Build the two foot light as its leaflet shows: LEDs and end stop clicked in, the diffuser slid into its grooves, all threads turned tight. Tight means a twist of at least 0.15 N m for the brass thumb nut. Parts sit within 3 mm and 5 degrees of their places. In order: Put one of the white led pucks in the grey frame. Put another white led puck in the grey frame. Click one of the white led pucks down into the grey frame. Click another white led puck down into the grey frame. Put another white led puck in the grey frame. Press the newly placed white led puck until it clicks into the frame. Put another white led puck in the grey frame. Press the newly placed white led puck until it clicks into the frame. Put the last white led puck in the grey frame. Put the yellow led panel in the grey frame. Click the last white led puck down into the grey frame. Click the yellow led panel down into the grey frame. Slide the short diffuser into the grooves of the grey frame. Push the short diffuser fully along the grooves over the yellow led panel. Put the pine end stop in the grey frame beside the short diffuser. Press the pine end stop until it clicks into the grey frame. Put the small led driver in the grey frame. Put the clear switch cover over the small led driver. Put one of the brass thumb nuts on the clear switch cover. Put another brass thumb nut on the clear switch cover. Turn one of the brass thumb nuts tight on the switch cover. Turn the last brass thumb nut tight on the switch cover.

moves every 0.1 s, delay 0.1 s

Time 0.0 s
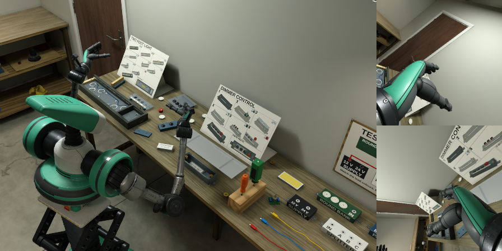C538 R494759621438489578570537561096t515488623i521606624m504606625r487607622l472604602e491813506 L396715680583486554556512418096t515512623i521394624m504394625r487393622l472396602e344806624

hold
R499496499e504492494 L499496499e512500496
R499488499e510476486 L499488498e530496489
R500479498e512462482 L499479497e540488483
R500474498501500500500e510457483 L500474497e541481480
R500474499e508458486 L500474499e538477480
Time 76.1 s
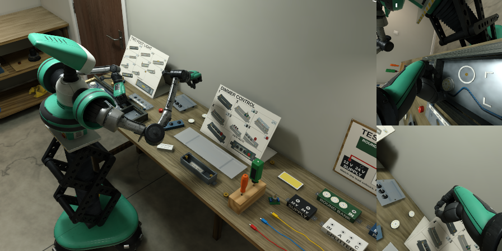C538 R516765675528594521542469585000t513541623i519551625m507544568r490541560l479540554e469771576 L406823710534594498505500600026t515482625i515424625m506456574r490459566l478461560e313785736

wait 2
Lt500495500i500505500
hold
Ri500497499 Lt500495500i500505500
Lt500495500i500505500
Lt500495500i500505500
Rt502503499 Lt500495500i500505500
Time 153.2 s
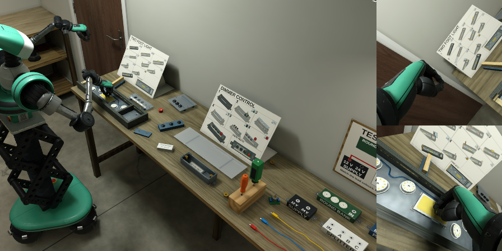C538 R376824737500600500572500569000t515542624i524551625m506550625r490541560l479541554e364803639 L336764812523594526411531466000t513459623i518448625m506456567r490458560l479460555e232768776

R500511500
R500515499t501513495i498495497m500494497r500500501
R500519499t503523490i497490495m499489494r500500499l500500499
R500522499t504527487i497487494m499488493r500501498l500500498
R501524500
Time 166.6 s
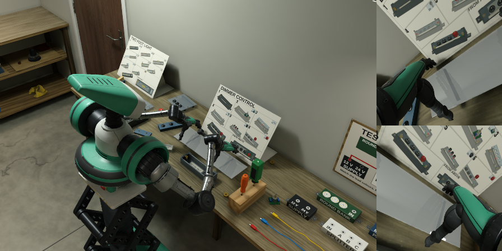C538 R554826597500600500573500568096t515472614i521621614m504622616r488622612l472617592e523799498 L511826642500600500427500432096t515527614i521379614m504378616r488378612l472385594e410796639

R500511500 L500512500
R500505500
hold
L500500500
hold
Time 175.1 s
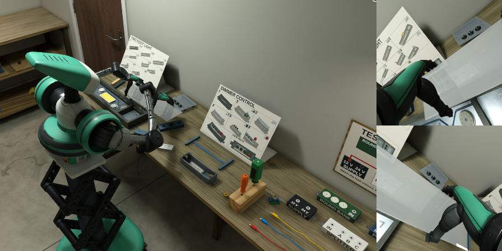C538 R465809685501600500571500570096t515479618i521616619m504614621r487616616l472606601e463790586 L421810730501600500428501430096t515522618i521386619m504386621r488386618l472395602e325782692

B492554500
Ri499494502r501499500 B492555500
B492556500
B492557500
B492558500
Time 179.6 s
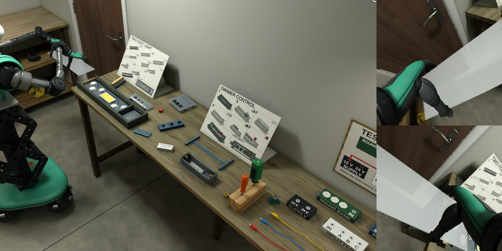C538 R314809804501600500572500570096t515478618i521615619m504614621r487615617l472606601e309790707 L270810848501600500428501430096t515522618i521386619m504386621r488386618l472395602e171782812

hold
hold
Lr501502501
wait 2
R499506503502501498500 L500506505503501497500r500504501
R498514507505502495500 L501514510505502495500
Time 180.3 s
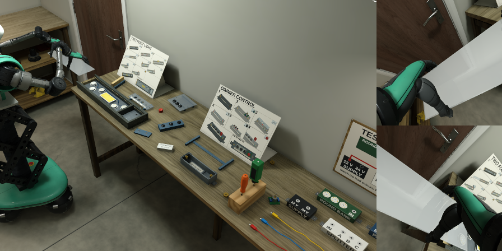C538 R314809804501600500572500570096t515478618i521615619m504614621r487615617l472606601e309790707 L270810848501600500428501430096t515522618i521386619m504386621r488386618l472395602e171782812

R497519509506503494500 L501519513507502493500
R497519509506503494500 L501520513507502493500
R498518506504502496500 L501518508r500502501
R500514502t498503501m500495501r501498501 L501514503502501498500
R501511500 L501511500
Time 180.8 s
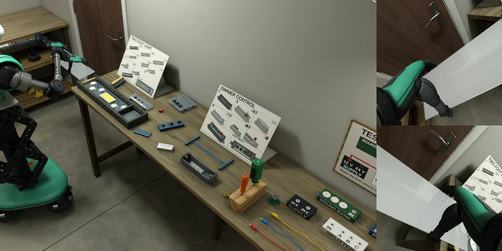C538 R313819808510599509574486566096t515478618i521615619m504614621r487615617l472606601e306794705 L271819854510599509426513434096t515522618i521386619m504386621r488386618l472395602e167785809

R500509499500500500500 L500510499
R499505499
L499501500
R498500499 L498499499
R497500497 L497499497
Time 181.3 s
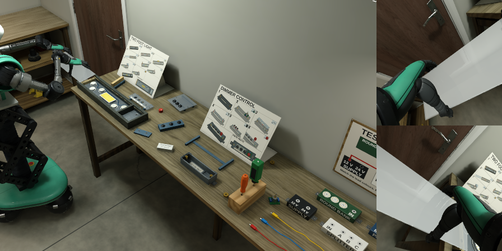C538 R313823808511599509574486566096t515478617i521615619m504614621r487615617l472606601e306796704 L271823854511599510426515434096t515522618i521386619m504386621r488386618l472395602e167786809

R496499496 L496499496
R496499496 L496499496
R497499497
hold
R500502499498500502500 L500502500498499502500r500503501
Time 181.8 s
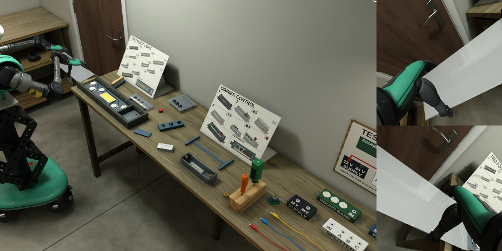C538 R312823807511599509574486566096t514478617i521615619m504614621r487615617l472606601e306796703 L269823853511599510426515434096t515522618i521386619m504386621r488386618l472395602e164786808

R500504500496500504500t500503501r500498501 L500504500497499503500
R500505500495500505500 L501505501496500504500
R500505500496500505500 L501506501496500505500
R501506500496500505500 L501505501496500505500
R500505500496500505500 L501504500496500504500
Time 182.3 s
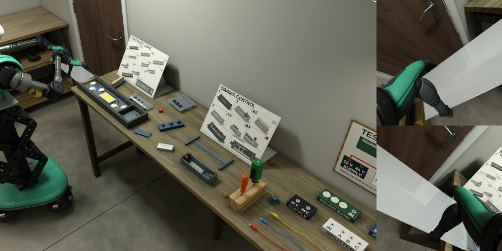C538 R312825807505600503574494567096t515478618i521615619m504614621r487615617l472606601e305796705 L269826853505600504426506433096t515522618i521386619m504386621r488386618l472395602e168786809

R500502500 L501502500
L500501499
R503500497 L503499497
R505500495 L505498495
R508500493 L508498493
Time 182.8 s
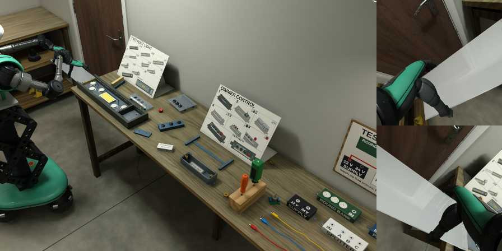C538 R312827806500600500574500567096t515478617i521615619m504614621r487615617l472606601e305795706 L270828853501600500426501433096t514522618i521386619m504386621r488386618l472395602e171787809

R509500492 L509499492
R509500490 L509499490
R509500490e508499490 L509499489
R509499490 L509499490
R508499491 L508499491
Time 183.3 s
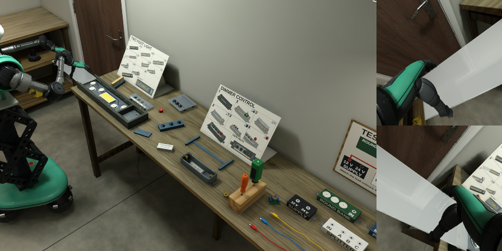C538 R317827802500600500574500567096t515478617i521615619m504614621r487615617l472606601e308796702 L274827848501600500426501433096t514522618i521386619m504386621r488386618l472395602e174789809

R505500494 L505499494
hold
hold
hold
hold
Rt499502501i500498501m500498501r500499500l500501500
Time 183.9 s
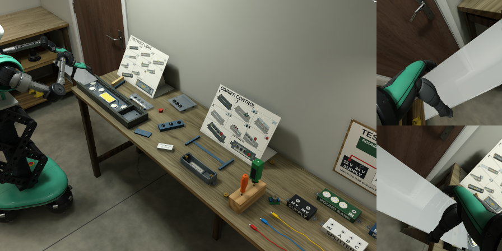C538 R319827800500600500574500567096t515478617i521615619m504614621r487615617l472606601e309796699 L276827846501600500426501433096t514522618i521386619m504386621r488386618l472395602e176789809

Rt499500500i500500501m500500501r500500501
Rt498499499i500501499m500501499r500501499
Rt501498499i500501498m500501498r500502499l500502499
Rt501498499i500502498m500502498r500502498l500503498
Rt500497498i500503498m500503498r500503498l500503498
Rt498492494i500508494m500509493r500509493l500509493
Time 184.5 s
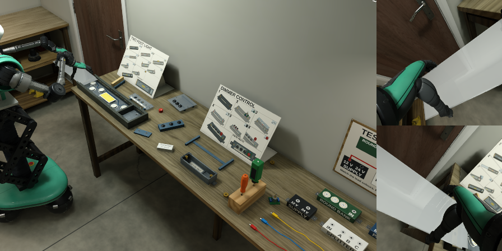C538 R319827800500600500574500567096t516475616i521617617m504616620r487617616l472608600e309796699 L277827846501600500426501433096t514522618i521386619m504386621r488386618l472395602e176789809

Rt500489490i500511491m500513489r501509493l497516484
Ri500509492m500511491r500509492
Rr500506494
Rt500499499
Rl499503496
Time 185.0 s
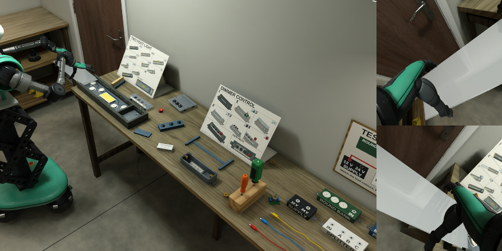C538 R319827800500600500574500567096t515464606i521629607m504630609r487629606l470622587e309796699 L276827846501600500426501433096t515522618i521386619m504386621r488386618l472395602e176789809

R500495500
R500485500
R501475499500499499500
R504469496501498499500
R512467492502496497500
